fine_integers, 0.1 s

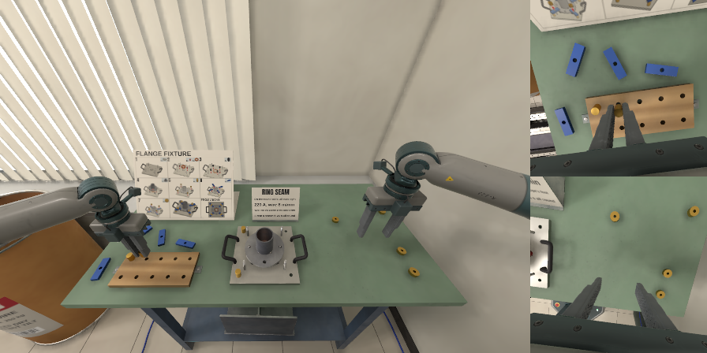R 488 -337 294, 0 0 -100, 0 -100 0, 70. L 474 411 207, 0 0 -100, 1 -100 0, 17. Base. Head 0 35. Camera 143 1 755, 81 0 -58, 0 -100 0
48827,-33733,29427,-31392,14,-7,6983,47440,41115,20686,31414,161,78,1663,0,0,0,4,6185

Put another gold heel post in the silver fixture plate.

48828,-33742,29426,-31385,15,-11,6983,47192,38434,25583,31402,933,-1,17,2,-10,-1,6,6185
